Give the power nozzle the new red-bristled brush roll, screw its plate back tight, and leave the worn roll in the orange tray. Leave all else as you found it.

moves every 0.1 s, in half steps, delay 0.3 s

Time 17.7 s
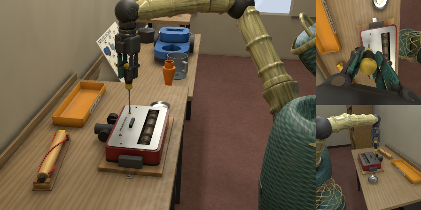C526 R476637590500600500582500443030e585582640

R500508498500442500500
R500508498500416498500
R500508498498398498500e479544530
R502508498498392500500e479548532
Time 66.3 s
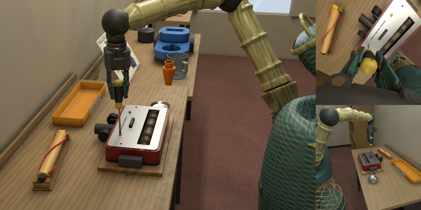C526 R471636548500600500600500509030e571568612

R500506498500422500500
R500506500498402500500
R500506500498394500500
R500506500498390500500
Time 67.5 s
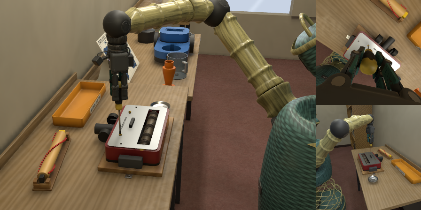C526 R471637548499600501457499590030e558589629

R502506502500390500500
R500506502498388500500
R500506502498388498500
R500506502500390500500
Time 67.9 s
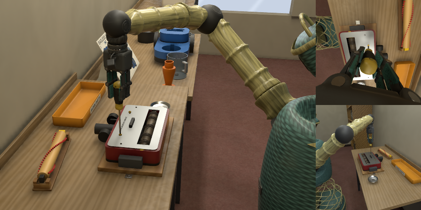C526 R471637548499600501405499531030e553598633

R500506502500390500500
R498506502498390500500
R498506502498390498500e475546510
R498506502498390500500
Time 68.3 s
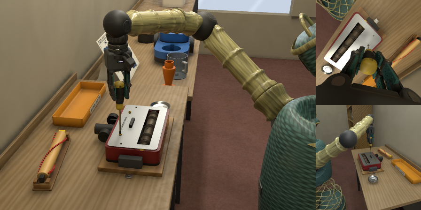C526 R471637548499600501418500443030e549605635

R500506502498390500500
R498506502498392500500
R498506502500426500500
R498506500500470500500
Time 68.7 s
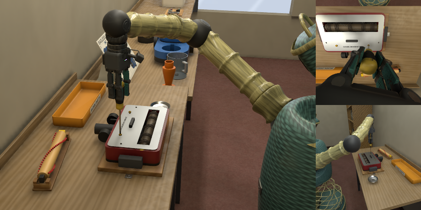C526 R471637548500600500486500401030e544613637

R500506500
hold
R500504502
R500498502
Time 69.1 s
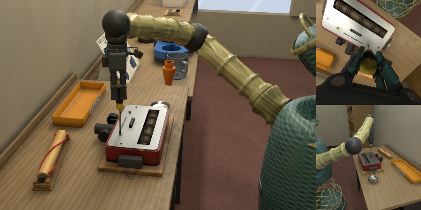C526 R471637548500600500508500400030e542615637

R500490502500500500500e508484499
R500488500500524500500e520462496
R502490498500556500500e524458496
R502496498500574500500e520470498
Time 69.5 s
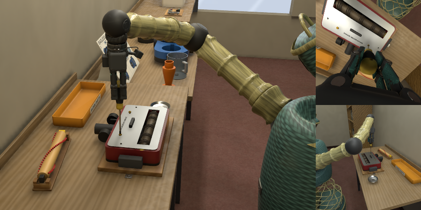C526 R470636548500600500508500400030e543614637

R500500502502586500500
R500500500502598500500
R502496498500606500500
R502498498500608500500
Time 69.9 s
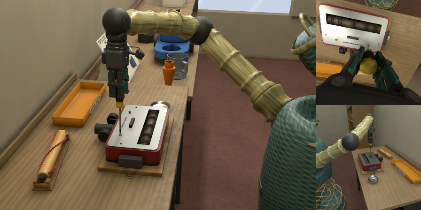C526 R471636549500600500457500410030e547607636

R500500500500608500500
R500500498500608500500
R500498496502610500500
R500498498502608500500
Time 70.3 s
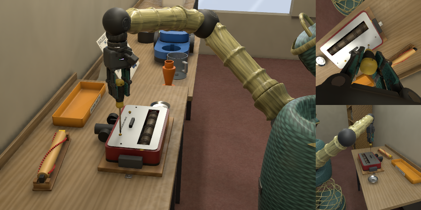C526 R471636549500600500405500468030e552599634

R500498498500608500500e521466484
R500498498500608500500
R500498500500604500500
R500498498500596500500
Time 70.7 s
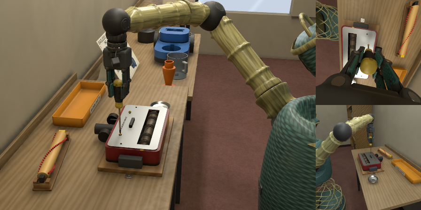C526 R471636548500600500412500548030e557590630

R500498498502590500500e513478487
R498498498502596500500
R498500500500606500500
R502498498500612500500
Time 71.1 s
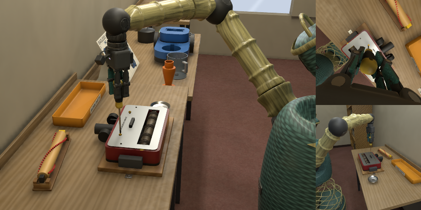C526 R471635548500600500468500595030e561583626

R502498498502614500500
R498500500502614500500
R498498500500612500500
R500498500500612500500
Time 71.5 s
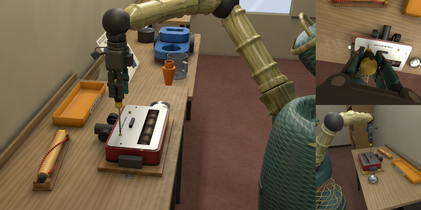C526 R471636548500600500557500582030e567574619

R500502500502612500500
R500508498502580500500
R500512500e512482473
R500512502498488500500e500500498
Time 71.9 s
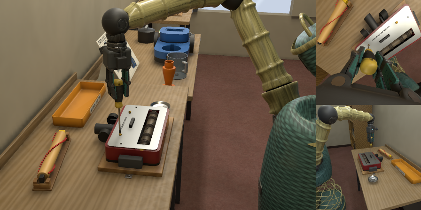C526 R470636548500600500598500521030e574564607

R500508500498454500500
R500508498500424500500
R500506498500402500500
R500506500498394500500
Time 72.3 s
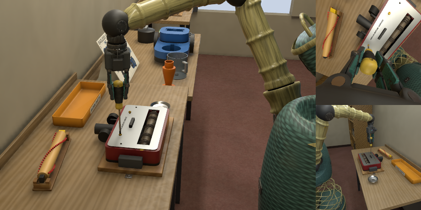C526 R471637548500600501596500529030e574563605

R500506500496390500500
R500506500496390500500
R502506500498388500500
R502506500498390500500
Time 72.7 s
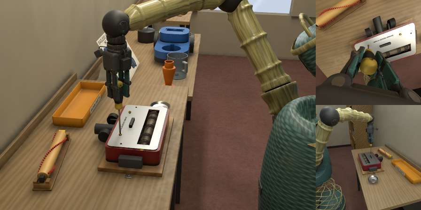C526 R471637548500600501556499583030e568572616

R502506500498390498500
R500506502498390498500
R500506502498390498500
R500506502498390498500
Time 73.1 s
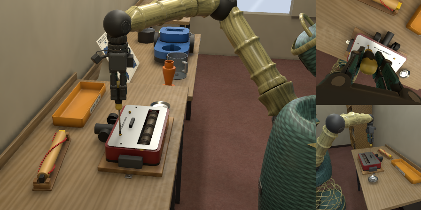C526 R471637548499600501468499595030e562582625

R500506502500388498500
R500506502500390500500
R500506502498390500500
R500506502498390500500
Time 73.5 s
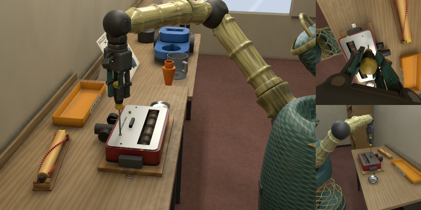C526 R471637548500600501409500541030e557591630

R500506502498390500500
R500506502500390500500
R500506502500388500500
R498506502498390500500
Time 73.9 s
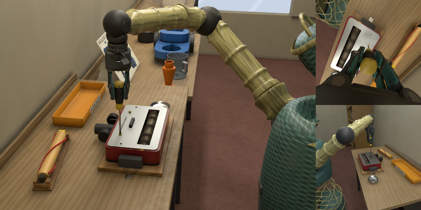C526 R471637548500600500404500472030e552600634

R498506502498388500500
R498506502500390500500
R498506502500392500500
R498506502498422500500
